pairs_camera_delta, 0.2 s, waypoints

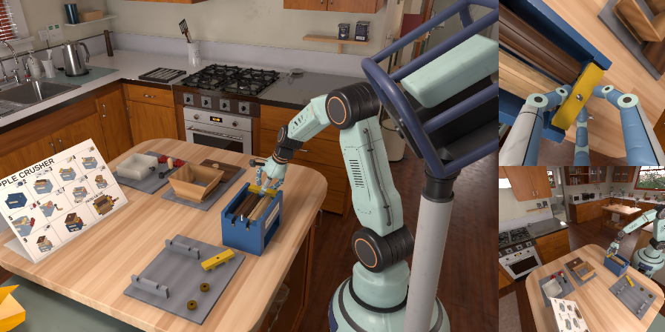R 56 81 1432, -32 70 64, 32 -55 77, 36, tips 0 -26 151, 23 15 149, -21 12 147. Base. Camera 1845, -1 -87 -50

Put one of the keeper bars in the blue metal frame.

position x=+0 y=+0 z=+0 grip=+4 thumb thumb_x=+0 thumb_y=+1 thumb_z=+0 index index_x=+3 index_y=+2 index_z=+0 middle middle_x=-3 middle_y=+2 middle_z=-1 | base forward=+0 left=+0 turn_left=+0.0
